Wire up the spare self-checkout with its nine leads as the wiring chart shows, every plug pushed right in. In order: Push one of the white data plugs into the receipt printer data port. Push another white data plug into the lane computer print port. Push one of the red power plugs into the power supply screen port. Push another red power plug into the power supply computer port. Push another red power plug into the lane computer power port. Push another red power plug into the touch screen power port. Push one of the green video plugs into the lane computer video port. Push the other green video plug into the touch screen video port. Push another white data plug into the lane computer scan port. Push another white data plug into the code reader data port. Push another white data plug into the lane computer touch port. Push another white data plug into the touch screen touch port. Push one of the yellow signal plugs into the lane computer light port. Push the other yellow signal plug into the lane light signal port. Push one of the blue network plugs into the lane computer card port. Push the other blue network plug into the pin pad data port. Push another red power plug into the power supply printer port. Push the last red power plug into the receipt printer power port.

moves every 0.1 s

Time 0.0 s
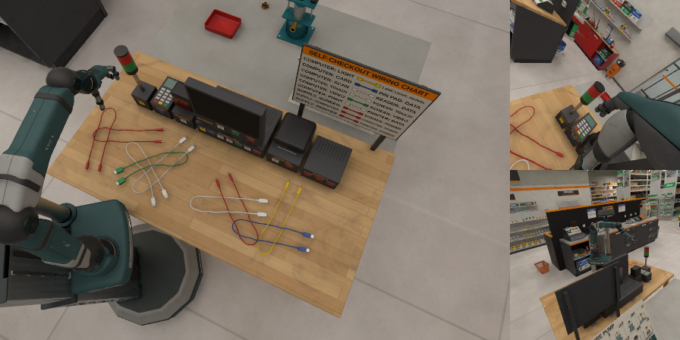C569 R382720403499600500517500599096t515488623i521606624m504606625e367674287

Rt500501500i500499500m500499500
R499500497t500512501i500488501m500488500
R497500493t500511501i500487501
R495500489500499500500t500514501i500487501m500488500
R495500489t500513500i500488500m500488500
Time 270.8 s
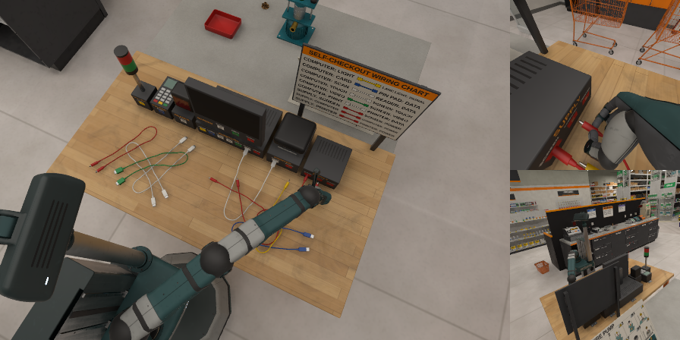C569 R562802344481580557583544466000t517536606i519557608m506545562e475730270

R501498507
R501498505m500500501
R501499503
R501500502
R501502501
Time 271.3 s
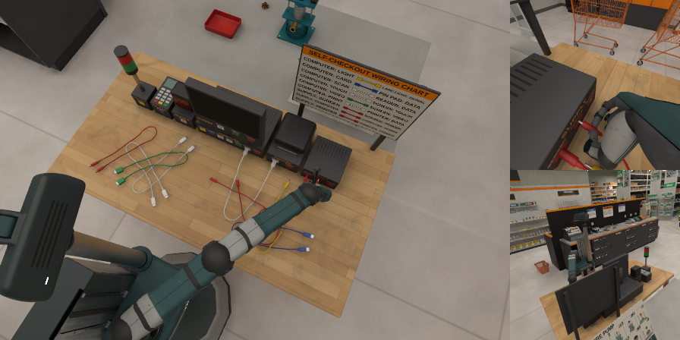C569 R562801346482579558583544466000t518536606i520557608m506545563e475732271

R501502501
R501502501
R500502500t501511494i500489493
R500502500t502513493i501488492
R501502500m500500499
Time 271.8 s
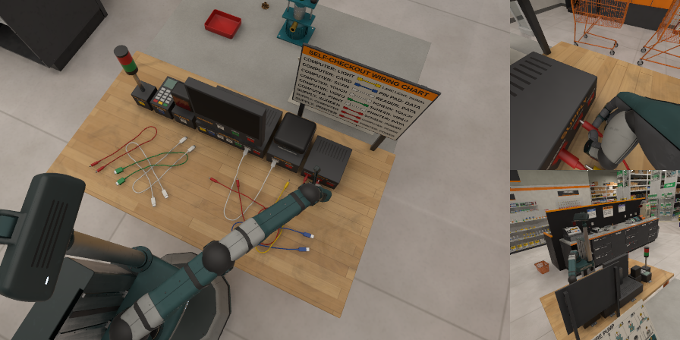C569 R562803346482579558583544466000t517536606i518557608m506545563e476733271

Rt502510495i502491495
R502500500500501500500
R502498501t502512493i502489493
R500498501500500500500t503514492i503487492
R499499502t503516490i503485490m500500501
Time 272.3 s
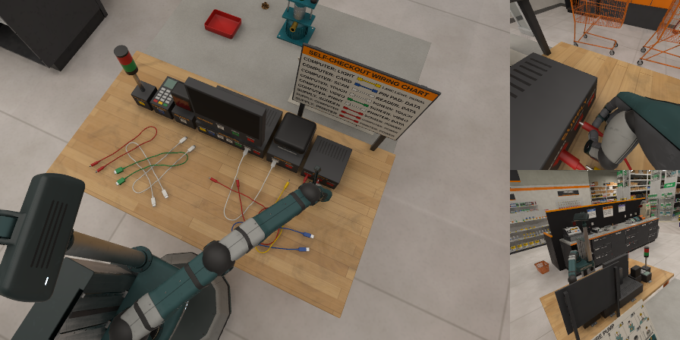C569 R563802347482579558583544466000t517536606i518557608m506545562e476734272

R499500502t503518489i504483488
R499500502t503520488i504482487
R500499502t503521487i504481486
R501499502
R502499502
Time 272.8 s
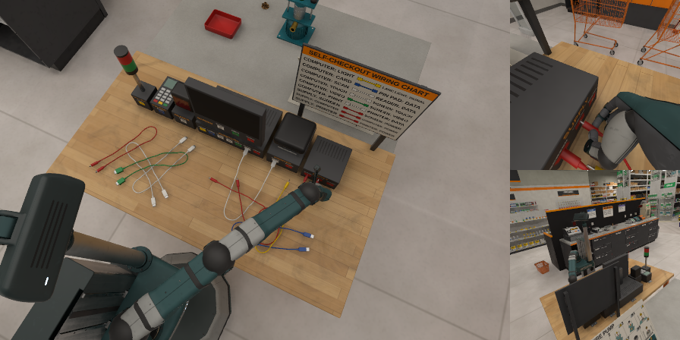C569 R562802347482579558583544466000t517536606i519557609m506545563e476734272

R502499502
R501499503
hold
hold
hold
hold
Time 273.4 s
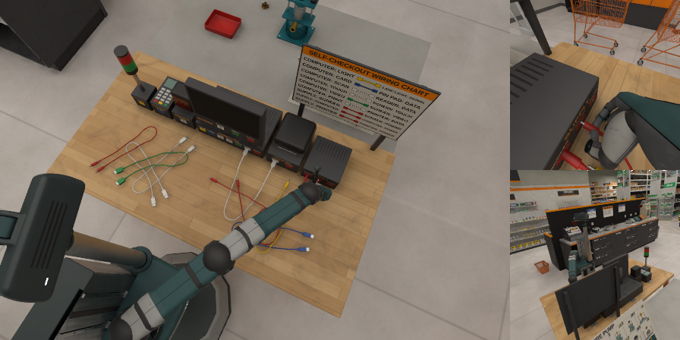C569 R563802347482579558583544466000t516537606i518557609m506545563e476735272

R500498502
R500497502
R501497502
R501496502
hold
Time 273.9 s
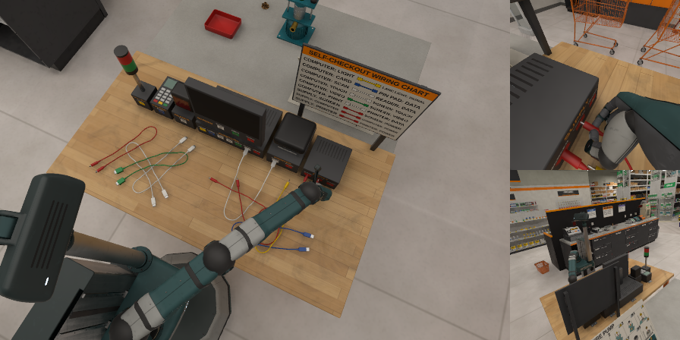C569 R563802347481579558583544466000t516537606i518557609m506545563e476735272

R501496502
R501496503
R501496502
hold
hold
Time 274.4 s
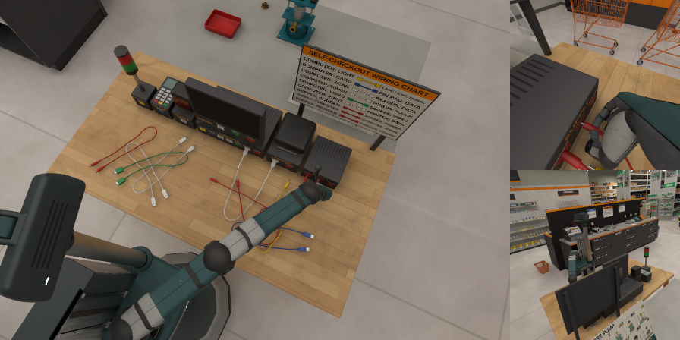C569 R563801347481579558583544466000t516537606i518557609m506545563e476735272

hold
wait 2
R500496502t505525481i506475479
R500495503t506526479i507474477
hold
R501495505t506527479i507474476
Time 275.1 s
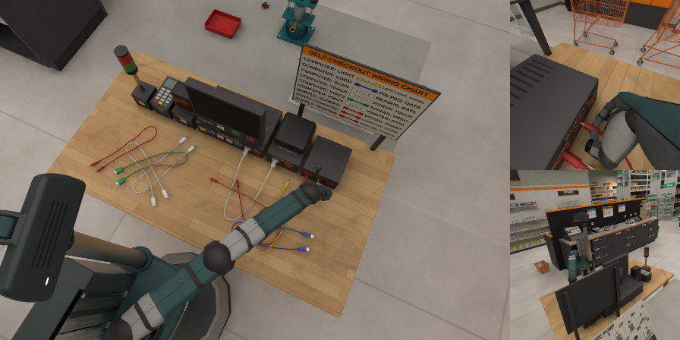C569 R563801347481579558583545466000t516537606i518557609m506545563e476735272

R501495506501499499500
R501496507
R501496507
R501495509
R501495510500499499500
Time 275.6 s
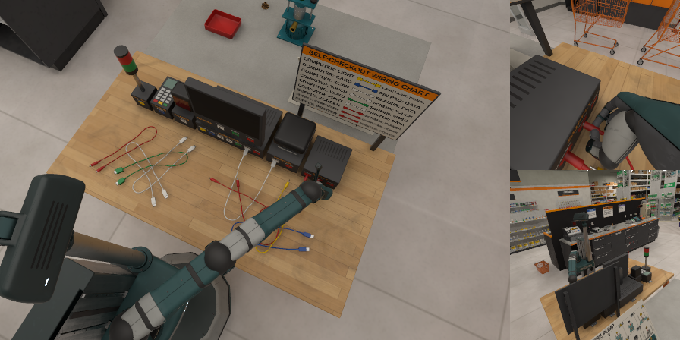C569 R563801349481579558583545466000t516538606i518558609m506545563e476738273

R501496510
R500496508
R500496509
hold
hold
hold
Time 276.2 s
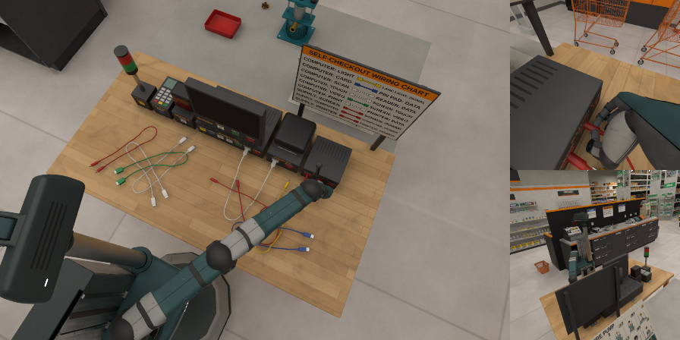C569 R563801349481579558583545466000t515538606i518558609m506545563e477741273

R500498505t504515491i504484490
R500499502t501500500i500499500
R499499502t500498500i500502500
R499499502t500496500i500504500
R500500500t500492500i499507499m500499503
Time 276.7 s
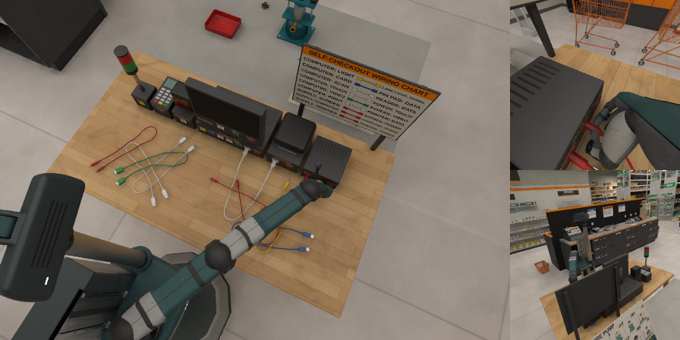C569 R563800350481579558583544467002t515536606i518561609m506545563e476739273

R500500499500500500500t502492500m500499506
R501495496t502495501i499503499
R501490493500501500500i500500499m500500506
R499487487t501500500m500500505
R495489482500502500500i500499500m500499505
